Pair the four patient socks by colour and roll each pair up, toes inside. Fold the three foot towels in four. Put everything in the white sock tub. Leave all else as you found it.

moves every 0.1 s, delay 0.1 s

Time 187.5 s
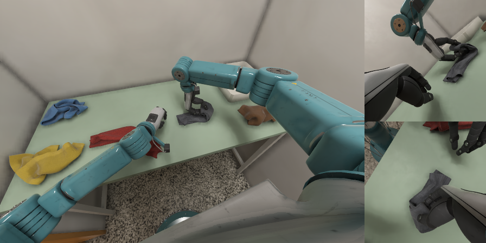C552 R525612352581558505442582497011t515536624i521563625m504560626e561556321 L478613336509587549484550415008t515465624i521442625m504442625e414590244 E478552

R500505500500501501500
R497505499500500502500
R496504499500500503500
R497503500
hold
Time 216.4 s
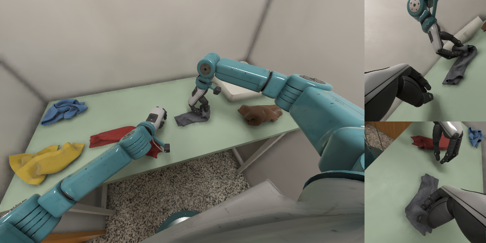C552 R523614352552585501415552500009t515534625i521558625m504558625e579559316 L478613336509587549484550415008t515465624i521442625m504442625e414590244 E478552

R495502500500497486500e476492509
R496502500500497487500e477492508
R496502499500498489500
R497502499500498492500
R498501500501499494500
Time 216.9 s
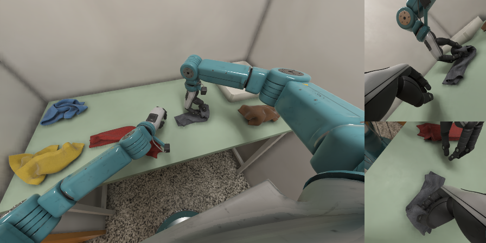C552 R520616356570571503429570497009t515534625i521558625m504558625e565557324 L476614341509587549483550415008t515465624i521442625m504442625e411592250 E478552

hold
R500500500500500499500
hold
hold
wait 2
R501499500500499501500t500501500
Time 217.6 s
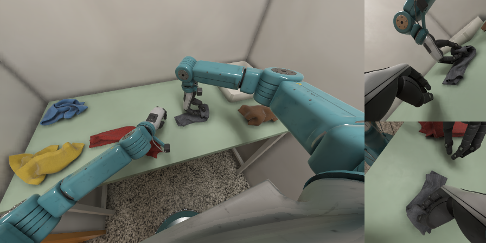C552 R520616356574567504433574497009t515534625i521558625m504558625e562557324 L476614341509587549483550415008t515465624i521442625m504442625e411592250 E478552

R502498500500499502500t500498500i500503500m500503501
R502498500500500502500t500492500i500509500m500509501
R502498500499500502500t500489500i500512500m500512500
R502497500499500502500i500510500m500510500
R503497500500500503500
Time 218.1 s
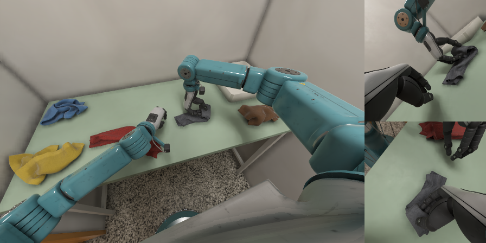C552 R521615356572570504430572496027t515526625i521568625m504568625e564557324 L476615341509587549483550415008t515465624i521442625m504442625e411592250 E478552

R503498500
R503498500500500502500
hold
hold
hold
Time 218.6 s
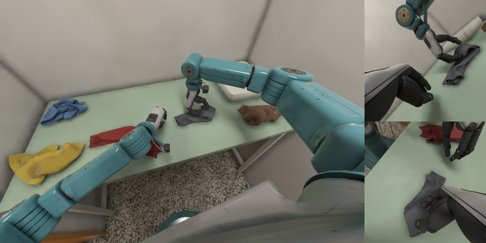C552 R522614356569572505428569496033t515523625i521571625m504571625e567557324 L476614341509587549483550415008t515465624i521442625m504442625e411592250 E478552

hold
R499500500499500502500
R497500500499500505500
R496501500499500508500
R495501500499501511500
R494500500499501513500
R495499500499500514500
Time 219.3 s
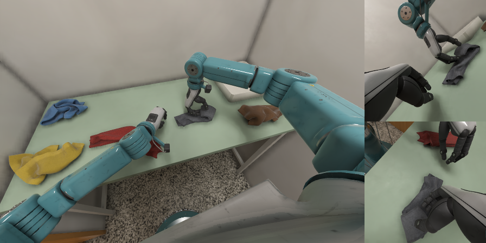C552 R520614356561579503421561495033t515523625i521571625m504571625e570558323 L476614341509587549483550415008t515465624i521442625m504442625e411592250 E478552

R496498500499500515500
R497496500500500515500
R497496500500500515500
R498495500499500515500
R500494500499500514500
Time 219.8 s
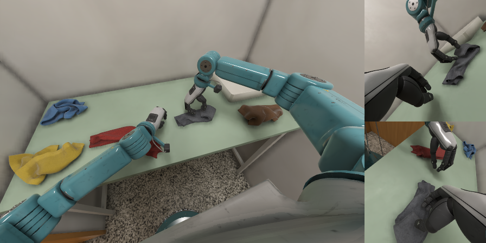C552 R517613356538592502408538495033t515523625i521571625m504571625e579559320 L476614341510587549483550415008t515465624i521442625m504442625e411592250 E478552

R502493500499500514500
R504490500499500515500
R505489500499500515500
R506489500499500515500
R506490500499500514500
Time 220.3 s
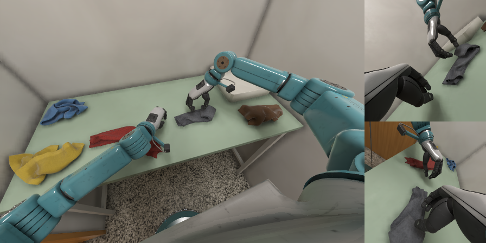C552 R517609356512599501401512494033t515523625i521571625m504571625e589560315 L476614341510587549483550415008t515465624i521442625m504442625e411592250 E478552

R506493501499500514500e517499489
R506495501499500515500
R507497500499500515500
R507498500499500514500
R506498500499501513500
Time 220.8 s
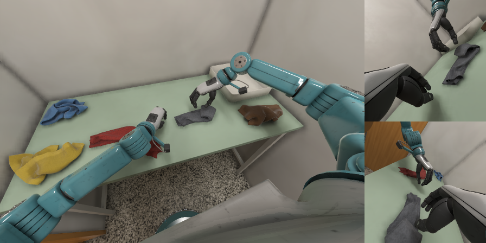C552 R519605356485599499401485494033t515523625i521571625m504571625e598561309 L476614341510587549483550415008t515465624i521442625m504442625e411592250 E478552

R505499500499501512500
R504500500499500509500
R503500500500500506500
R501500500500500504500
hold
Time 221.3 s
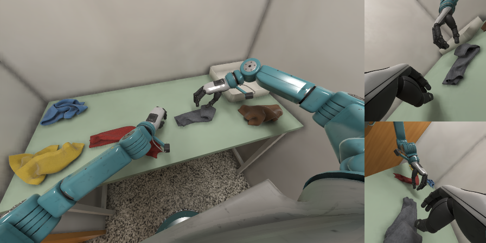C552 R521605356467594498406467495033t515523625i521571625m504571625e601563305 L476615341509587549483550415008t515465624i521442625m504442625e411592250 E478552

hold
hold
Rt505501500i500504500m500501500
Rt529515497i501523499m500512503
Rt548535485i503546492m500535503
Rt545553468i504555481m500562490
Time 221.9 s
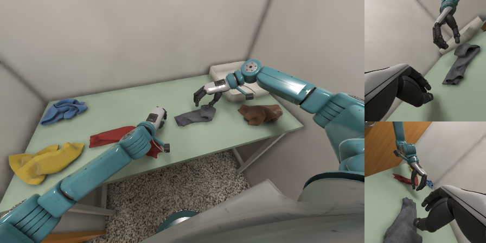C552 R521605356465594498406465495036t525526625i522579626m504575626e602564304 L476614341509587549483550415008t515465624i521442625m504442625e411592250 E478552

Rt519561457i504545476m500560480
Rt494549463i502523484m500543476
Rt485527480i501508492
Rt488511493i500503496m500508491
Rt494504498i500503496m500502497
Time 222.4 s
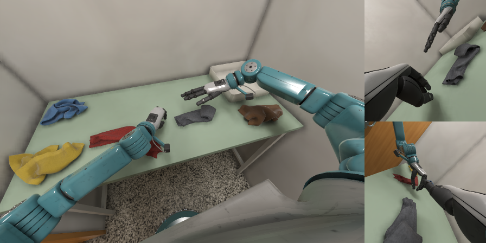C552 R521605356465594498406465495030t562600576i526639602m504651606e602564304 L476614341509587549483550415008t515465624i521442625m504442625e411592250 E478552

R503501500m500500499 L499499499
R509504499500502499500t498501500m500499500 L498497497
R516507498500504499500m500504495 L496494494
R523510498500506500500 L495491490
R528513498500507500500 L493489487
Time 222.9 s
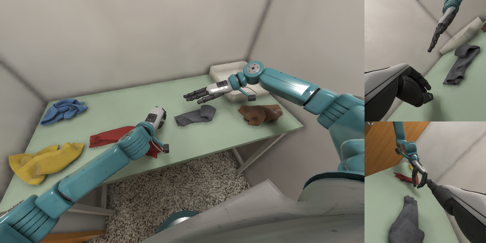C552 R524606355466594499406466498025t556604574i526639602m504648608e604563302 L476613339509587549483550415008t515465624i521442625m504442625e410592249 E478552

R529516498500507500500 L492489485
R527517497500506500500i501504496 L490489483e486496491
R523517498500506500500m500499500 L490490482e485496490
R518517498500506499500 L490490481e485497489
R513518498501505499500i500503496m500504495 L490492480e486498488
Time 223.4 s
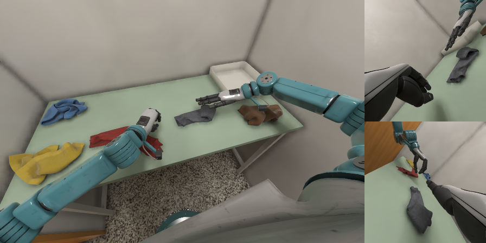C552 R538614354466594503406466509026t556604574i527641600m504650607e612560295 L471607331509587549483550415008t515465624i521442625m504442625e403590245 E478552

R507518499501504500500 L489492479e485497486
R503518499500504501500 L488493478500501500500e483495485
R501517499 L488494478499503501500
R500517499500502500500i500503496m500499500 L488495479498504501500
R499514499 L490495482498504500500
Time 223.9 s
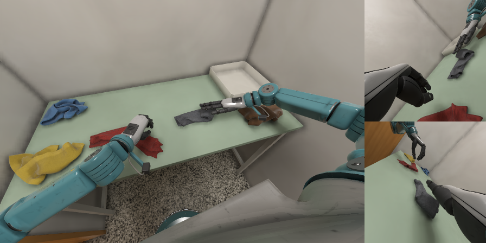C552 R542624354466594506408465516027t556604574i526642599m504651605e613562292 L465603320510587549482550415008t515465624i521442625m504442625e395588237 E478552

R499510499500501501500m500503495 L493497486498503500500
R499506500 L496499492
Ri501502497 L498500497
Ri501503496
Ri501502497
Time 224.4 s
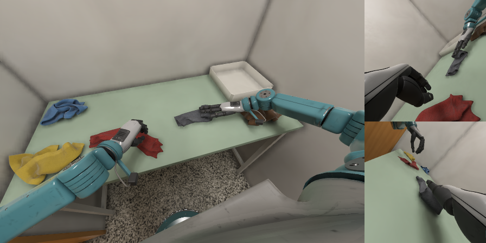C552 R541628354465593506408464517027t556604574i526642599m504650606e612565292 L462602314512588546478547415008t515465624i521442625m504442625e389585233 E478552

Ri500503496
Ri500502497m500499500 L500500500500501500500
R499503500501500500500i500503496m500503496
R499507500i500502497e498502502
R498511500500499501500i500503496e496505502
R496511501500499502500i500502497
R493508501501498502500i501503496
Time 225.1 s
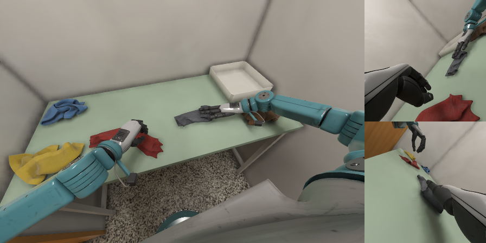C552 R541631354464593507408464517027t556604574i526642599m504650607e611566292 L462602314512588546477547415008t515465624i521442625m504442625e389585232 E478552

R491504502501497501500i500502497
R489502502500497501500i501503496
R488501501500496501500i500502497
R486501502500495501500i500503496
R484501502500494501500i500502497
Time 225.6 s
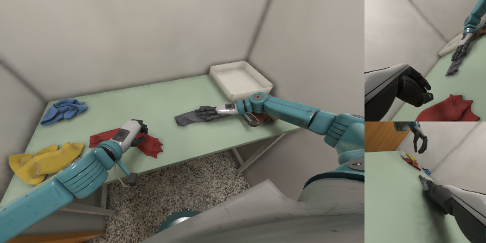C552 R536633354461592505409461512027t556604574i527642599m504650606e607571294 L462602314512588546477547415008t515465624i521442625m504442625e389585232 E478552

R481500502500494501500i500503496
R480500501500493500500i500502497
R480500501500493500500i501503496
R480500501500493501500
R484500501500494501500
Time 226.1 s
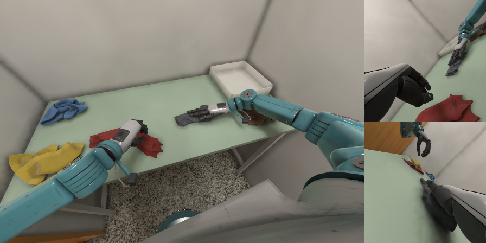C552 R526633355460592501408460501027t556604574i526642599m504650606e599575299 L462602314512588546477547415008t515465624i521442625m504442625e389585232 E478552

R488500501500496500500i500502497
hold
hold
R500500500i500503496
hold
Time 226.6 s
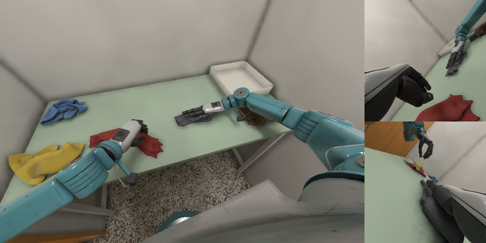C552 R521633355460592498409460495027t556604574i526642599m504650606e595577302 L462602314512588546477547415008t515465624i521442625m504442625e389585232 E478552

hold
Ri500502497
R500498500
R500494500500500499500
R501487500500501497500i501503496
R502481500500501496500
R502477499500502496500e512482502
R503474500500502497500i500503496e513481501
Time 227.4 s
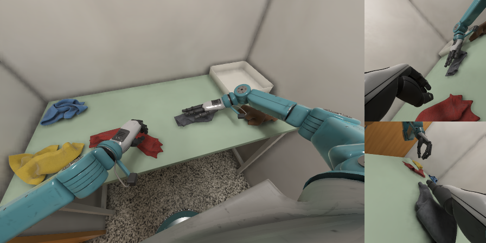C552 R521628355463593499407463496027t556604574i527642599m504650606e597574302 L462602314512588546477547415008t515465624i521442625m504442625e389585232 E478552

R505473500500503499500i500502497e513483499
R507473500500504500500
R508473501500504500500i500503496
R510474501499505500500
R511476501499505500500
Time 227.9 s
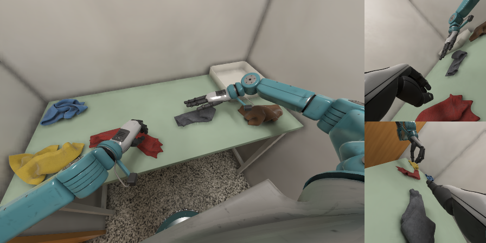C552 R524615355466594501406466502027t556604574i526642599m504650606e604565301 L462602314512588546477547415008t515465624i521442625m504442625e389585232 E478552

R511477501500505500500i500502498
R510481501500505500500
R508487501500504500500i501502497
R505493501
R502497500i500499500
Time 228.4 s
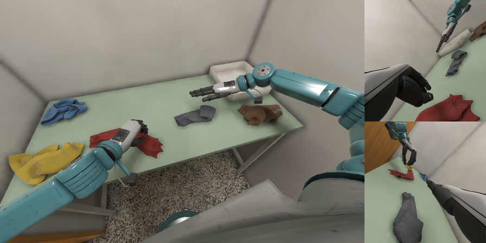C552 R530604356466594504407466510028t556604574i527644596m504650606e610558298 L462602314512588546477547415008t515465624i521442625m504442625e389585232 E478552

R500499500i500499501
hold
hold
Rt503498501i499498503
Rt519481511i498490511m500497502
Rt521452530i496479519m500486510
